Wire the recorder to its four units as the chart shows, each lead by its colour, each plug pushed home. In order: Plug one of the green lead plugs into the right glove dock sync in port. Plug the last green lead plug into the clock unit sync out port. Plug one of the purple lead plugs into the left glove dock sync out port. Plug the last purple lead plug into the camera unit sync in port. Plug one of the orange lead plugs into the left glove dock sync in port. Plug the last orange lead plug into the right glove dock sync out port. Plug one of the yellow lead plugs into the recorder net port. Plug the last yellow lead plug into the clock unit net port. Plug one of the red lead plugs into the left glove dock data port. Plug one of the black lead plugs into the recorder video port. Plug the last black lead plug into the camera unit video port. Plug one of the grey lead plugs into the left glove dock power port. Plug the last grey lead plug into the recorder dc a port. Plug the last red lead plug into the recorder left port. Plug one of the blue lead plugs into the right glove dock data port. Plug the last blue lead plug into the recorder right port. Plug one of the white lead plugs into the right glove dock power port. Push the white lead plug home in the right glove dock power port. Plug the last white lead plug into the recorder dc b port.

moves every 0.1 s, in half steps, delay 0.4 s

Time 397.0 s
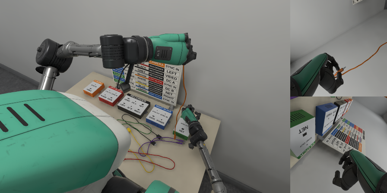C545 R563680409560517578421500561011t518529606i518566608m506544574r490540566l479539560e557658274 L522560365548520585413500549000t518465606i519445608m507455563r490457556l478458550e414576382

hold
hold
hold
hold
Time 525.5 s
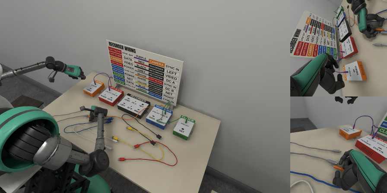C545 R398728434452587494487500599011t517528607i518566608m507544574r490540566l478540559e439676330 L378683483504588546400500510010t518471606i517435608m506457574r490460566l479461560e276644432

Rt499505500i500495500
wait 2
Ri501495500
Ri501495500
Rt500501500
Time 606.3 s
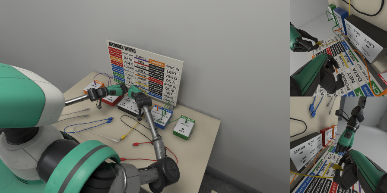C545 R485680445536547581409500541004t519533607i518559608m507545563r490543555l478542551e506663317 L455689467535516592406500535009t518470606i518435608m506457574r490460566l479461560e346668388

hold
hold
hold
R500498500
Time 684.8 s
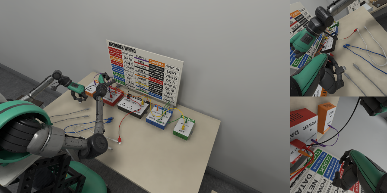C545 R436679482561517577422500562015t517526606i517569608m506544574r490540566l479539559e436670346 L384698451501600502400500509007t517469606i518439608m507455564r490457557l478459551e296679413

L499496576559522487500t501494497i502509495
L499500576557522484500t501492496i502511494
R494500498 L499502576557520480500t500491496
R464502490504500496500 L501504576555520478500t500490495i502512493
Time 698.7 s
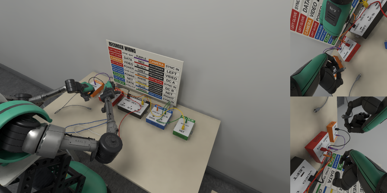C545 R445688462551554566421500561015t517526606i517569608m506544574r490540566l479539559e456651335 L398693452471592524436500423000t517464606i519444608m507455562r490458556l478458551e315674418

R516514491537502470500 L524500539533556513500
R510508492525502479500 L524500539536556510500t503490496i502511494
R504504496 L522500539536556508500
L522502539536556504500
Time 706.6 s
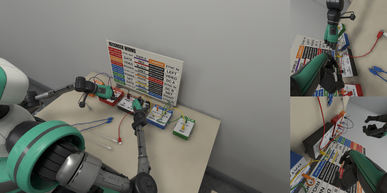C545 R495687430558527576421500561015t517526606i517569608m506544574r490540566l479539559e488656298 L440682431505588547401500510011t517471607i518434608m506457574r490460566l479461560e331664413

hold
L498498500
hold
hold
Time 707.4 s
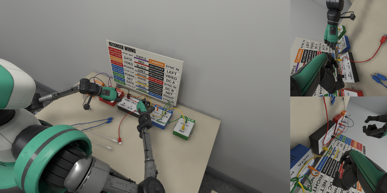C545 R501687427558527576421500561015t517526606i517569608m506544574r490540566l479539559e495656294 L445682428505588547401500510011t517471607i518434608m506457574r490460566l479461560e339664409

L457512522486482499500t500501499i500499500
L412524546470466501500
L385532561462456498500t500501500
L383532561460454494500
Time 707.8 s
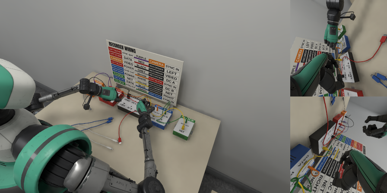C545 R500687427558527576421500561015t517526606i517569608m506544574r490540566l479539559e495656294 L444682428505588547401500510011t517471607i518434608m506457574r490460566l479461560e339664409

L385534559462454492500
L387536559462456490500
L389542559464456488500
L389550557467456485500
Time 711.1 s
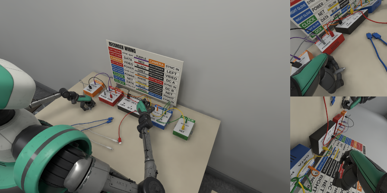C545 R500687427558527576421500561015t517526606i517569608m506544574r490540566l479539559e495656294 L391729452511599487422500438002t517467606i518442608m506457574r490460566l479461560e305666390

L500480500t500494498i501507497m500500497r500500497
L500478500t500495498i501505498m500500497r500500497l501500497
L500476500t500497499i500503499m500500497
L500476500t500498499m500500497r500500497
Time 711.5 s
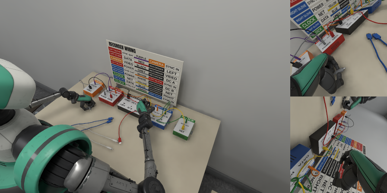C545 R500687427558527576421500561015t517526606i517569608m506544574r490540566l479539559e495656294 L391728452511598487422500438000t518466605i519443607m506457572r490460564l479461558e304666390

L500482500m500500497r500499498l500499499
L500490498m500499498
L500496500
Lr499499499l500499499
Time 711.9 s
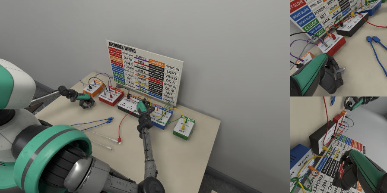C545 R500687427558527576421500561015t517526606i517569608m506544574r490540566l479539559e495656294 L391724452511598487422500438000t517465606i519444608m506457569r490460561l480461555e303665391

hold
hold
L510446500504504504500t501497499i501504498m500500499r500499499
L524394503510510508500t501496499i501505498m500499498r500499498l500499499
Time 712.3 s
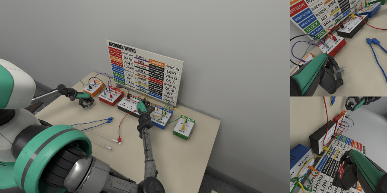C545 R500687427558527576421500561015t517526606i517569608m506544574r490540566l479539559e495656294 L391721452511598486422500438001t517465606i518443608m506456566r490459559l479460553e303664391

L550374506521520515500t500495498i501506497
L574394507529528519500t500493497i501507496m500499498r500499498l500499499
L594420510539536524500t501492497i502508496l500500499
L604446513545542524500t501495498i501505498r500499499
L608466513549544520500t501495498
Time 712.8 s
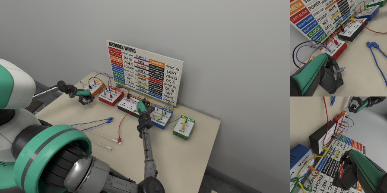C545 R500687427558527576421500561015t517526606i517569608m506544574r490540566l479539559e495656294 L393711453508599489420500440001t518466606i519443608m506456565r490458558l479459553e302662394

L608474513549542516500t501494497i500506496
L606482511552542512500t501492496i501508495
L606488511554544508500t501491496
L606492511554544504500t501490495i502509495
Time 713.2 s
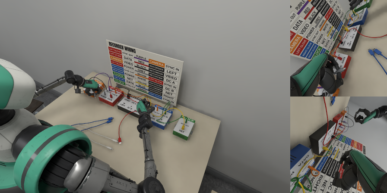C545 R500687427558527576421500561015t517526606i517569608m506544574r490540566l479539559e495656294 L413694456492598520406500465001t517465606i519444608m506455563r490457556l478458551e320661407

R502494504502500498500 L606494513554544500500t501489495i502510494
R511472526508500494500 L606496513554544494500
R522452551517500489500 L606498511552544490500t501490495
R529472567521500485500 L604502511553544486500
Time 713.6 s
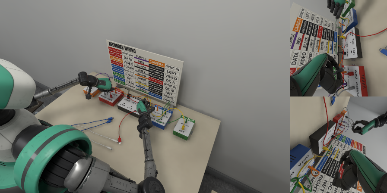C545 R500687427558527576421500561015t517526606i517569608m506544574r490540566l479539559e495656294 L435690460496583555400499494001t518465606i519444608m506455563r490457556l478458551e335661411

R529512567521502485500 L602508512551544484500
R520548547515502489500 L592528512545540482500
R509562524508500494500 L576540511537534482500
R504546506 L544534504521522487500
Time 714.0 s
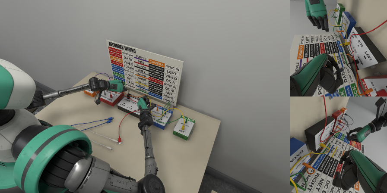C545 R503681434560518578421500561015t517526606i517569608m506544574r490540566l479539559e494658300 L458687463520557580403499524000t518465606i519444608m506455563r490457556l478458551e346661411

R500520500 L516514501
hold
L496502498500500500500t501494497i502507496m500500499
Lt500497499i501505498
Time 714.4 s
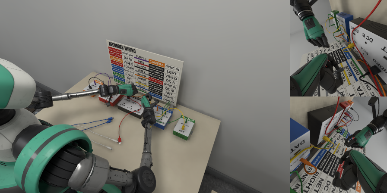C545 R507690442561508579421500561015t517526606i517569608m506544574r490540566l479539559e486666308 L476692465546529584412499548000t518464606i519444608m506455563r490457556l478458551e356661409

Li501505497
hold
Lt500495498
R500498500
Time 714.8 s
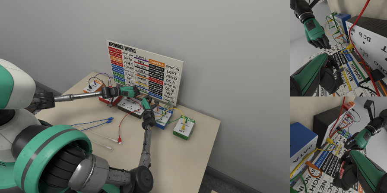C545 R507691442561507579421500561015t517526606i517569608m506544574r490540566l479539559e486666308 L477693465548528584413500550000t518465606i519444608m506455563r490457556l478458551e356661409

hold
R502498500
hold
hold
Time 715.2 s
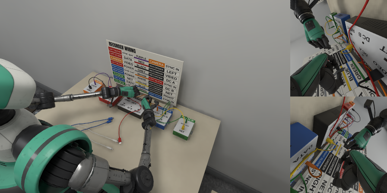C545 R507691442561507579421500561015t517526606i517569608m506544574r490540566l479539559e486666308 L477693465548528584413500550001t518465606i519444608m506455562r490457556l478458551e356661409

R498500500500500498500
hold
hold
hold
hold
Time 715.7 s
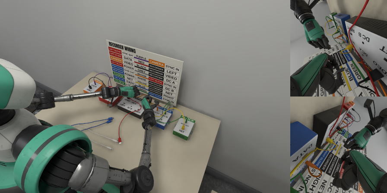C545 R508690442561507579421500561015t517526606i517569608m506544574r490540566l479539559e486666308 L477693465548528584413500549001t518465606i519444608m506455562r490457556l478458551e356661409

hold
hold
hold
hold
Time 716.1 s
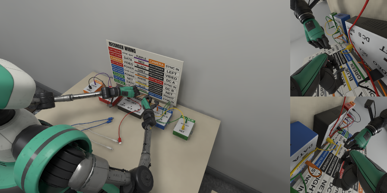C545 R507691442561507579421500561015t517526606i517569608m506544574r490540566l479539559e486666308 L477693465547528584413500549001t518465606i519444608m506455562r490457556l478458551e356661409

hold
hold
hold
hold
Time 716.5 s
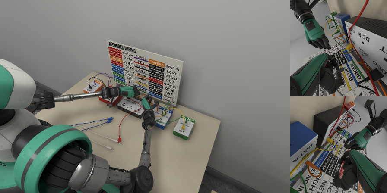C545 R507691442561507579421500561015t517526606i517569608m506544574r490540566l479539559e486666308 L477693465547528584413500549001t518465606i519444608m506455562r490457556l478458551e356661409

hold
hold
hold
L500530492504500496500
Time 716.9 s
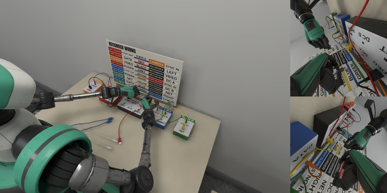C545 R507691442561507579421500561015t517526606i517569608m506544574r490540566l479539559e486666308 L477693465548528584413500549001t517465606i519444608m506455562r490457556l478458551e356661409

L499558484506498492500
L499574482504498492500t501495497
L499562488t501495498
L498548494502500496500
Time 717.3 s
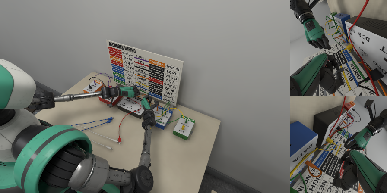C545 R507690442561507579421500561015t517526606i517569608m506544574r490540566l479539559e486666308 L477694465548526584413500550001t517465606i519444608m506455562r490457556l478458551e357662408

L498534496
L500520498
L500512500
L500510498
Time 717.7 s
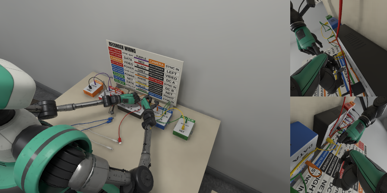C545 R507691442561507579421500561015t517526606i517569608m506544574r490540566l479539559e486666308 L477707462548523585413503549001t518465606i519444608m506455562r490457556l478458551e361669398

L498510498
hold
L498506500t501494497i501506497
Lt501492496i501507496
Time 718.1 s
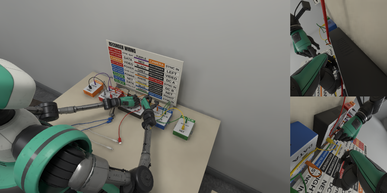C545 R507690442561507579421500561015t517526606i517569608m506544574r490540566l479539559e486666308 L477710462548522585413503549001t518465606i519444608m506455562r490457556l478458551e363669397

Li501508496
L498504500t502490496i501510495
Lt502489495i502511494
L496504498
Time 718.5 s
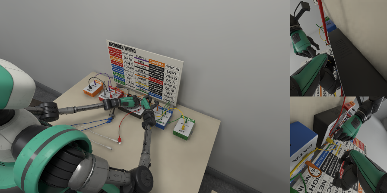C545 R507690442561507579421500561015t517526606i517569608m506544574r490540566l479539559e486666308 L477710462548522585413503549001t517465606i519444608m506455562r490457556l478458551e363670396

L496504496t502488494
L494504496i502512493
L494504496
hold
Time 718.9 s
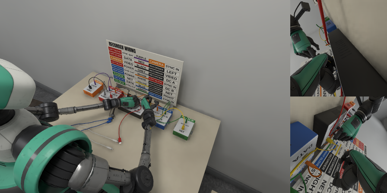C545 R507690442561507579421500561015t517526606i517569608m506544574r490540566l479539559e486666308 L477711461549522585413503549000t516465606i519444608m506455562r490457556l478458551e363670396

hold
hold
L498494500
L498486498
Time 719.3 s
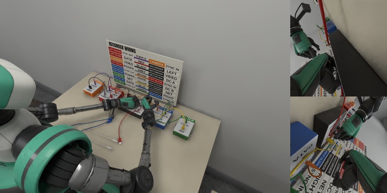C545 R507691442561507579421500561015t517526606i517569608m506544574r490540566l479539559e486666308 L476711461548522585413503549000t516465606i518444609m506455562r490457556l478458551e362670396

L500480498t502490495i502510494
R500498498 L500478498t502493497i502507496
L500480500t501494498i501506497
L500484502
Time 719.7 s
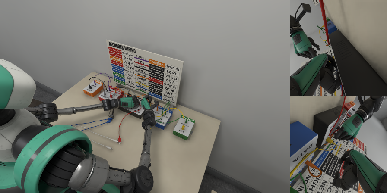C545 R507691442561507579421500561015t517526606i517569608m506544574r490540566l479539559e486666308 L476710461548522585413503549000t516465606i518444609m506455562r490457556l478458551e362670396

Lt501494497
L500496500
hold
hold
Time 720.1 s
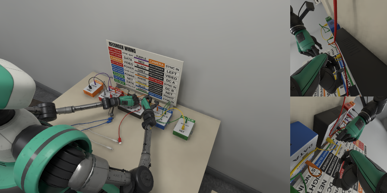C545 R507690442561507579421500561015t517526606i517569608m506544574r490540566l479539559e486666308 L476706460548522585413503549000t517465607i518444609m506455562r490457556l478458551e359670397

L500512502498500502500
L500526502496500504500
L502524502
L502516500
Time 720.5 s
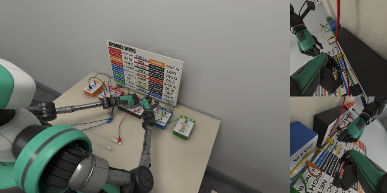C545 R507690442561507579421500561015t517526606i517569608m506544574r490540566l479539559e486666308 L476706460548522585413503549000t517465607i518444609m506455562r490457556l478458551e359670397

L500510498
L498512498
Li502507496
Lt502492496i502508495
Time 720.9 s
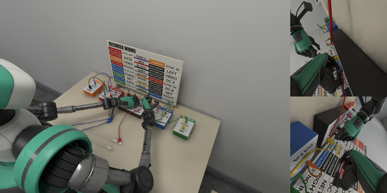C545 R508691442561507579421500561015t517526606i517569608m506544574r490540566l479539559e486666308 L476710461548524584413503549000t517465607i518444609m506455562r490457556l478458551e361670397

L498506500t502491496i502509495
Lt502490495i501510494
L498504500t503489494i502512493
L498494500t503488494
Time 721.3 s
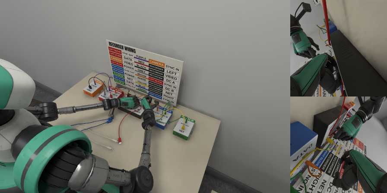C545 R507690442561507579421500561015t517526606i517569608m506544574r490540566l479539559e486666308 L476711460548524584413503549001t516465606i519444609m506455562r490457556l478458551e362670397

L498480500
L500456500t502490495i502510494
L500436500t502488494i503511493
L500428500t502492496i502508495
